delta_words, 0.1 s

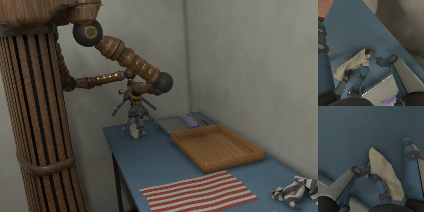R -179 694 1980, -1 100 0, -38 0 93, 0, tips 0 -9 180, 120 0 176, 0 10 180, -117 0 176. L -220 627 2162, 0 100 0, -25 0 97, 23, tips 0 21 179, 146 0 158, 0 -22 179, -146 0 157. Base. Camera 725, -2 26 97, 100 8 0

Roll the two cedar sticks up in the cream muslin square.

R left 1 up 9 near 1 tipaway 0t500511494i500500500m500487492r502500501 L right 0 open 1t500499500i500500500m500499500r500500500 B500500500
